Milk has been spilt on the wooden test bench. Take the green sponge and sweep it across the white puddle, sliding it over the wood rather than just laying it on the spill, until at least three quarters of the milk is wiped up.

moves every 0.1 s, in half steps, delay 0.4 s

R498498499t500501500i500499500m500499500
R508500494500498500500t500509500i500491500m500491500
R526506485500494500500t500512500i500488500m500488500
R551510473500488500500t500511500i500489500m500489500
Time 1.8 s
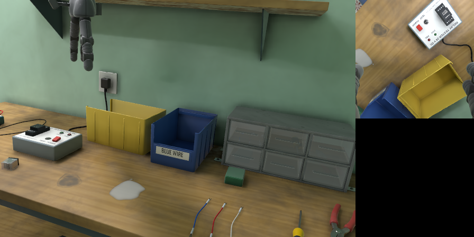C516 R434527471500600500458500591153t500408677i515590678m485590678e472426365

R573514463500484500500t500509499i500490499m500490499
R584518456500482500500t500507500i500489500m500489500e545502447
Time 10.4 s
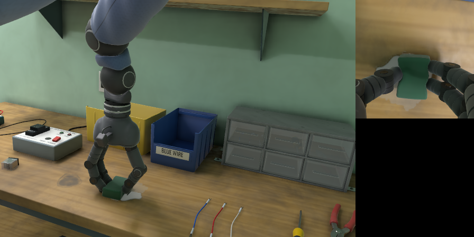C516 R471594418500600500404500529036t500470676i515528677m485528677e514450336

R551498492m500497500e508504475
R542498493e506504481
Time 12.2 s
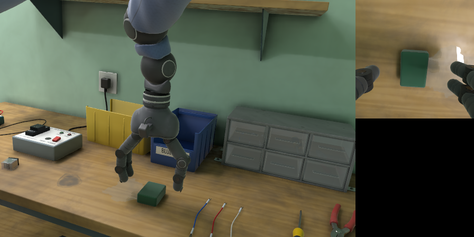C516 R491584415500600500404500529109t500434677i515565678m485565679e516447321

R499480502
hold
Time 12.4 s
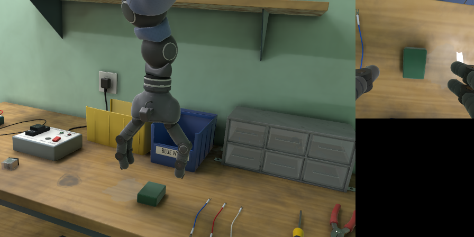C516 R491575415500600500404500529110t500433677i515565678m485565678e513442318

hold
hold
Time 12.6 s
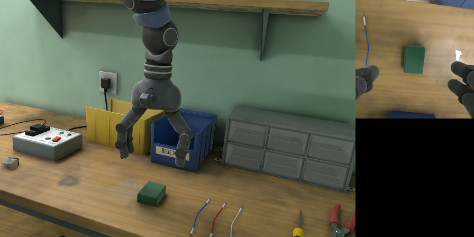C516 R491570415500600500404500529110t500433677i515565678m485565678e511438315

hold
hold
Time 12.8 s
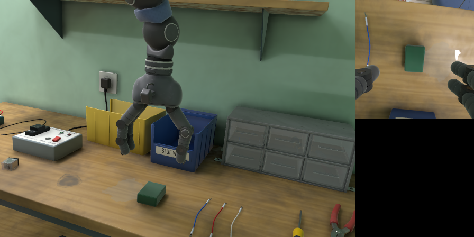C516 R492568415500600500404500529110t500433677i515565678m485565678e510437314

hold
hold
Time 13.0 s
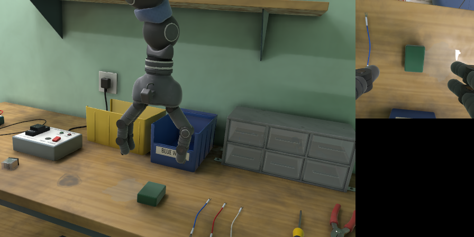C516 R492568415500600500404500529110t500433677i515565678m485565678e510437314

hold
hold
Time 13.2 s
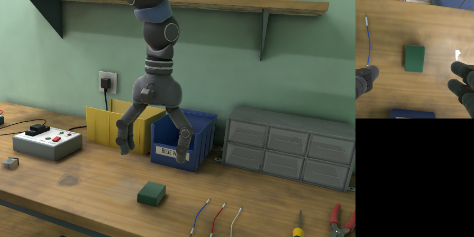C516 R492568415500600500404500529110t500433677i515565678m485565678e510437314

hold
hold
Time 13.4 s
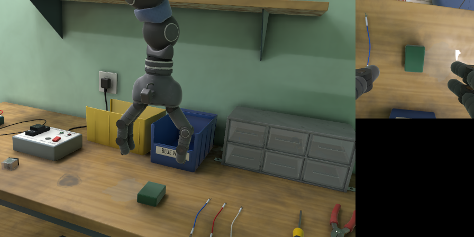C516 R492568415500600500404500529110t500433677i515565678m485565678e510437314

hold
hold
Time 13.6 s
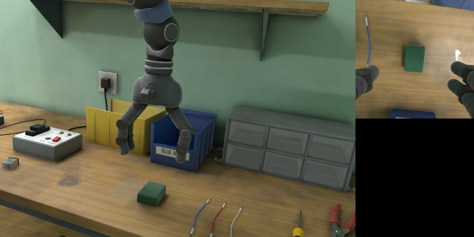C516 R492568415500600500404500529110t500433677i515565678m485565678e510437314

hold
hold
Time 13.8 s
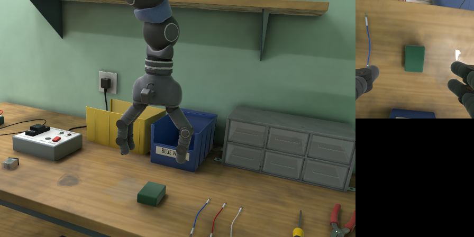C516 R492568415500600500404500529110t500433677i515565678m485565678e510437314

hold
hold
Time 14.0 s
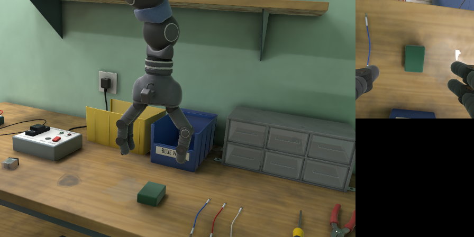C516 R492568415500600500404500529110t500433677i515565678m485565678e510437314

hold
hold
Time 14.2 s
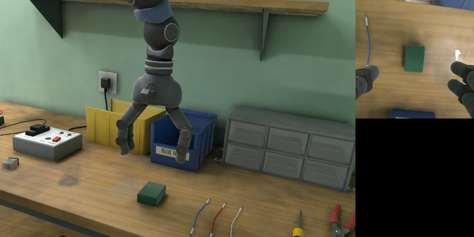C516 R492568415500600500404500529110t500433677i515565678m485565678e510437314

done
